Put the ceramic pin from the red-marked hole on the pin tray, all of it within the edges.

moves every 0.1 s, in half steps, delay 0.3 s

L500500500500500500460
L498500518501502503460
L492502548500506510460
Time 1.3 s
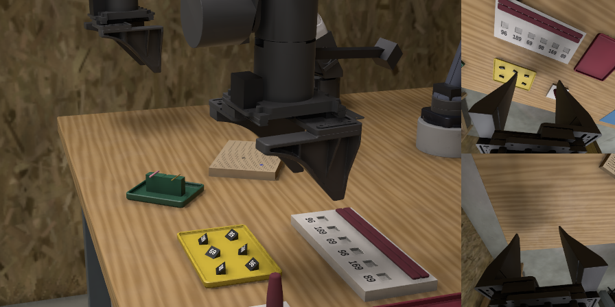C519 R465573567503600501538499407075 L521574431502600501538501408075

L490502583502512516472
L488496610501518520500
L486494624501522523500
L487496629502522526500
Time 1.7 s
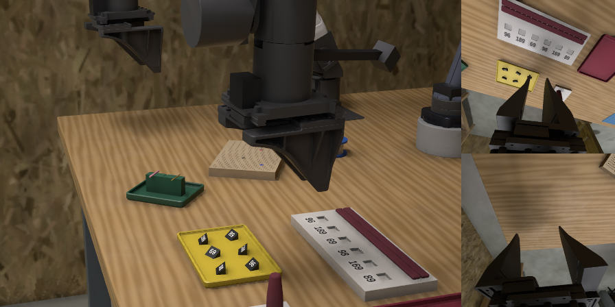C519 R465573567503600501538499407075 L520575436499600502536502407020

L487500629502522526500
L488502627500524524500
L488504625500526524500
L489504623499526526500
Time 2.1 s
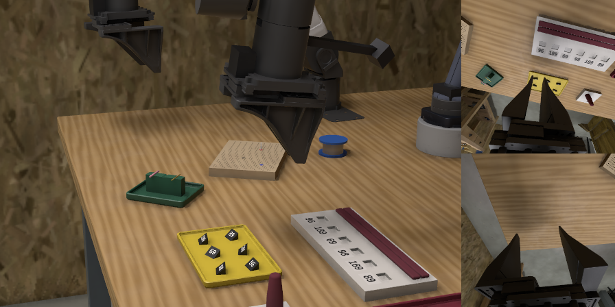C519 R465573567503600501538499407075 L516575461483599504520507402020

L489506623501526527500
L489506623501528530500
L491508620501532530500
L494512612500534529500
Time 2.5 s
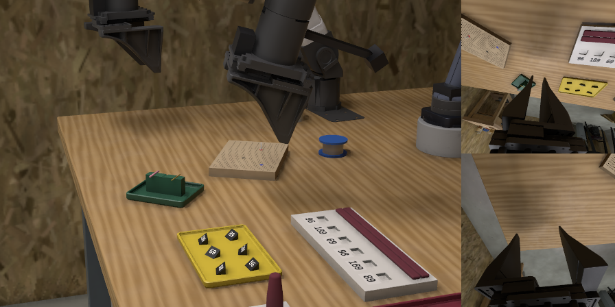C519 R465573567503600501538499407075 L513577484469595508501509400020

L494518605498534528500
L493522599498532528500
L493526592498532528500
L496532584498532528500
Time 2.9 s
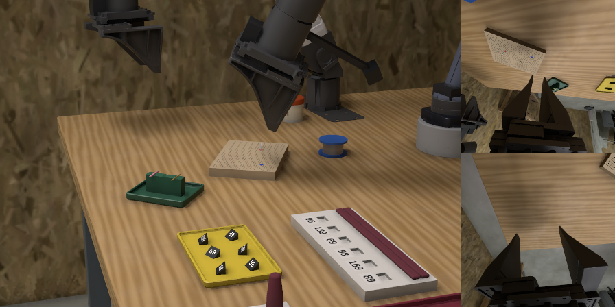C519 R465573567503600501538499407075 L511579505455588516479507403020

L500532568499528523500
L500528550498522518500
L500522532497516512500
L500516517497510508500
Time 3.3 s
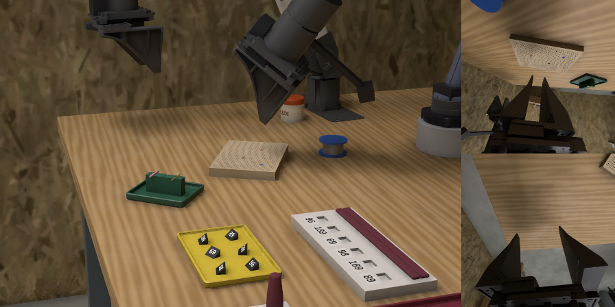C519 R465573567503600501538499407075 L510582521443578527460502409020

L503514507
hold
hold
L502514501
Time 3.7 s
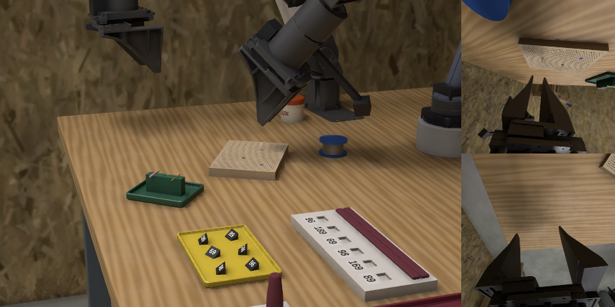C519 R465573567503600501538499407075 L509583526441574531453500412020

L497526501494502501500
L494538501493502503500
L494548501493502503500
L497550501493500503500
L500544500
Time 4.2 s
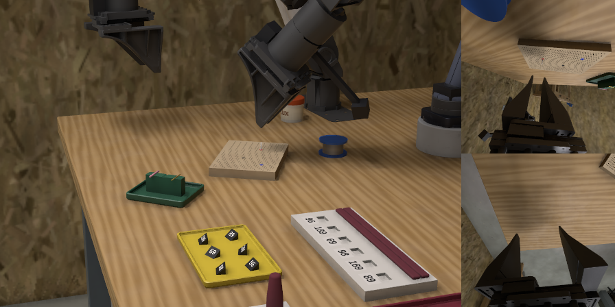C519 R465573567503600501538499407075 L508586526440574530453498412020

L501536498494502501500
L501526498496502502500
L503522499
L504518498
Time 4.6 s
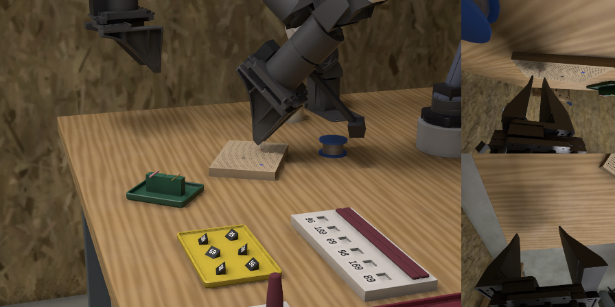C519 R465573567503600501538499407075 L508592526439574529453496412020

hold
hold
hold
L504514498497500498481
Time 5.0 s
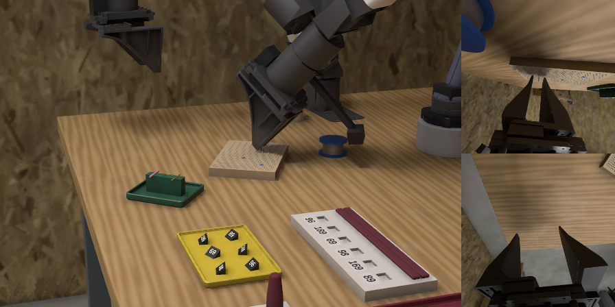C519 R465573567503600501538499407075 L508593526438573529453495412020

hold
L504512498
hold
L503502499497500501500
L499486502499500502500
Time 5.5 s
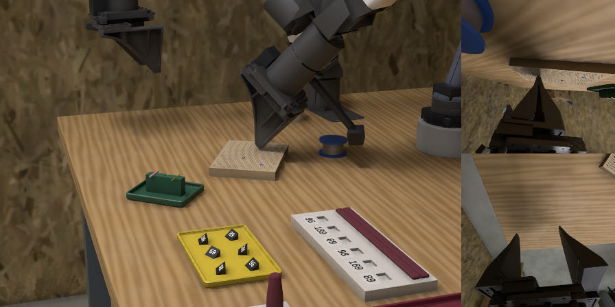C519 R465573567503600501538499407075 L508593526438573529453495412000

L499474502501500503500
L498464503
L498458503
L497454505
L497458505
L497466505
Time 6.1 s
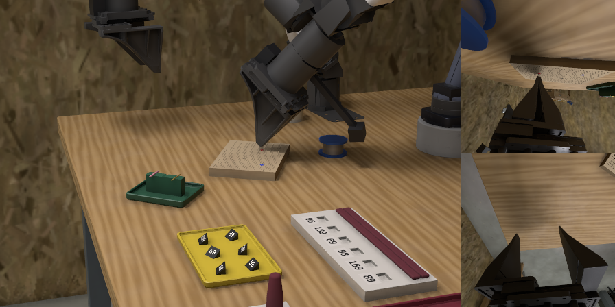C519 R465573567503600501538499407075 L508591526438574528453495412001

hold
hold
hold
L486476493497500493500
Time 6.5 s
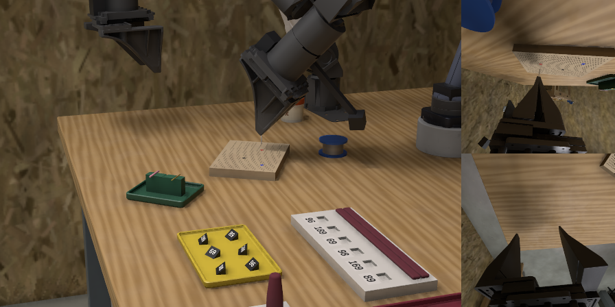C519 R465573567503600501538499407075 L508588526438573528453495412000

L471470478493498486500
L451464462490498479500
L436474442490496476500
L428486427489494473500
L428494425489494473500
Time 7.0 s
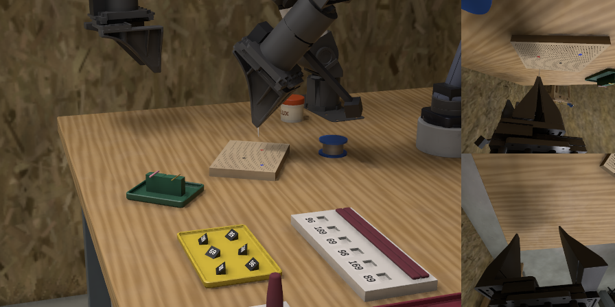C519 R465573567503600501538499407075 L503582523443578526453495412000

L428500425490496476500
L424506427491496477500
L424512427491496477500
L425518430490496476500
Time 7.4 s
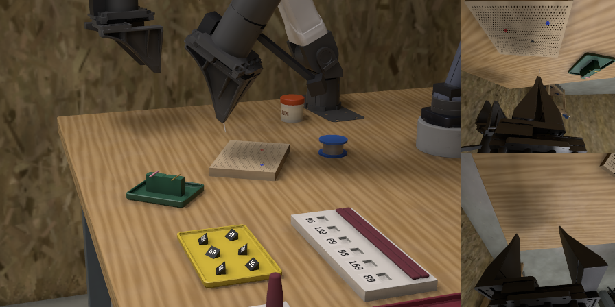C519 R465573567503600501538499407075 L490580510455587519456496410000

L439520440490496479500
L456522451493498481500
L476520467496498485500
L486516481
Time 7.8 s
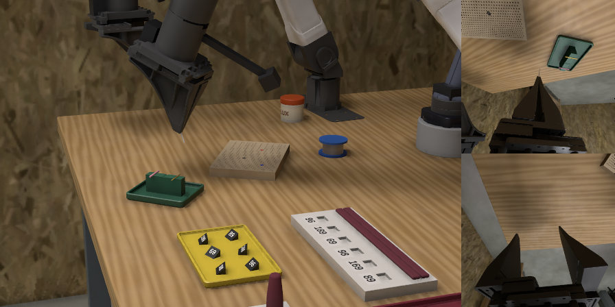C519 R465573567503600501538499407075 L476581498466593512458496409000

hold
hold
hold
L501540491496500492500
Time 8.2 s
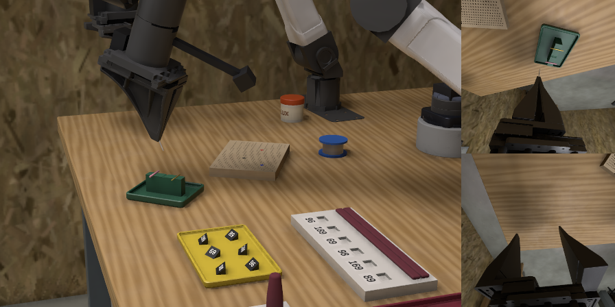C519 R465573567503600501538499407075 L473581494470595510459497409000

L502564487492500490500
L501578488492500487500
L501576491493500488500
L498562496494500491500
L498546496
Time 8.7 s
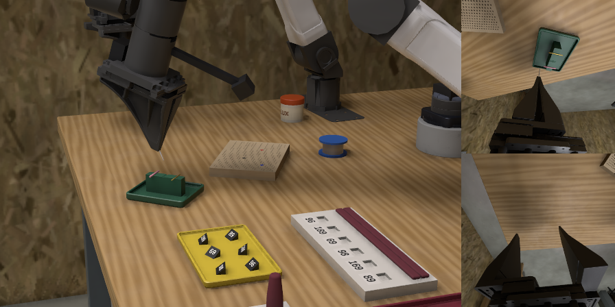C519 R465573567503600501538499407075 L473587493473596508459496409000

L495532497
L495528497
hold
L494526501
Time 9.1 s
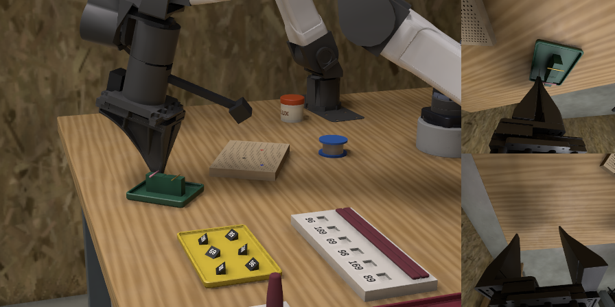C519 R465573567503600501538499407075 L473594493477597506458496409000

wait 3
L494526498496500499510
L494526498496500499509
hold
hold
L493510503
L497482505502502504500
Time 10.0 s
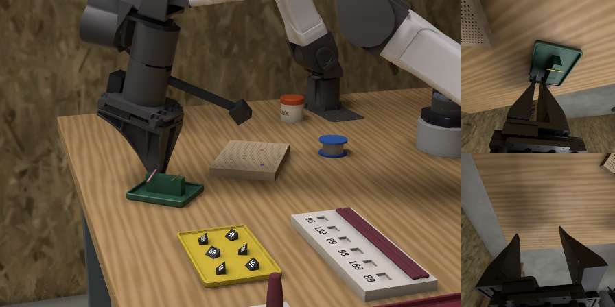C519 R465573567503600501538499407075 L473595493477597505459495409009

L498446506506502509500
L500418507507502514500
L499394509509502518500
L501384506508502520500
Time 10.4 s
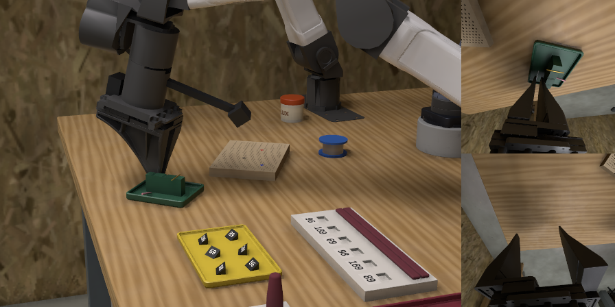C519 R465573567503600501538499407075 L473595493477597505459495409009

L504384508508502520500
L505400503508502517500
L505420503505502513500
L507446504503502509500
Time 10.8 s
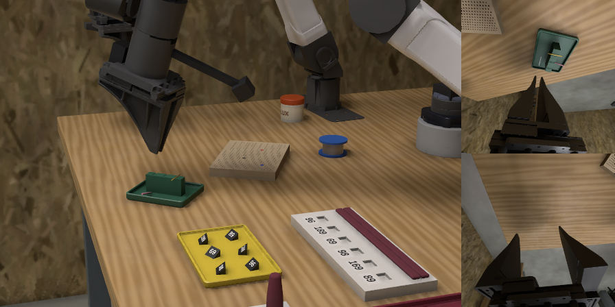C519 R465573567503600501538499407075 L473580494469594509458495409009

hold
hold
hold
L496500495502490501504
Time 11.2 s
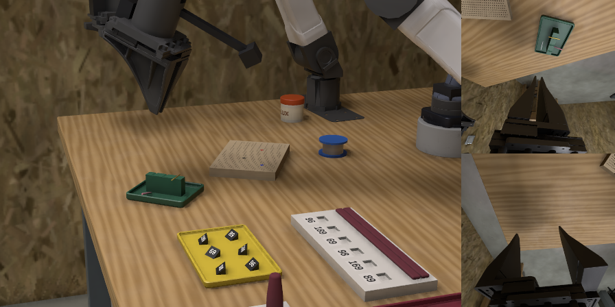C519 R465573567503600501538499407075 L473570494463592511459495409009

L492514487501480498500
L487520487504470498500
L483524482507462497500
L484528477508458496500
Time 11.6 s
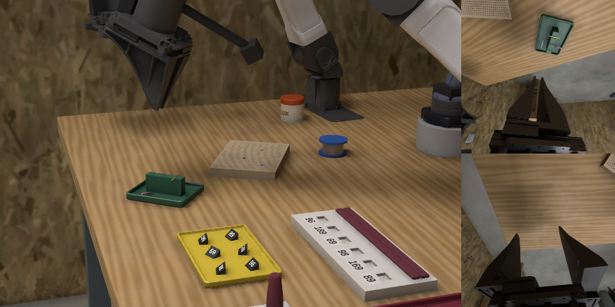C519 R465573567503600501538499407075 L473570493463592511460495408013

L484530477508458496500
L487530479505460496500
L489526481505460496500
L492526483506460494500
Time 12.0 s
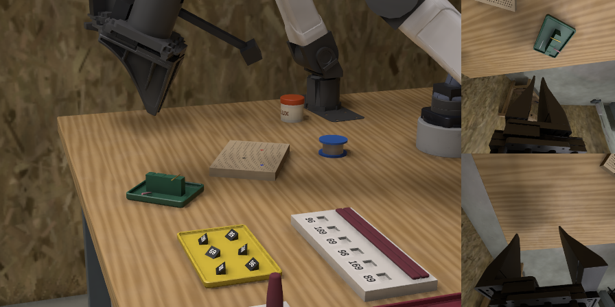C519 R465573567503600501538499407075 L472572491463593506483500401013

L495530482507458493500
L496532481506458492500
L496530481504458493500
L501536481504458491500
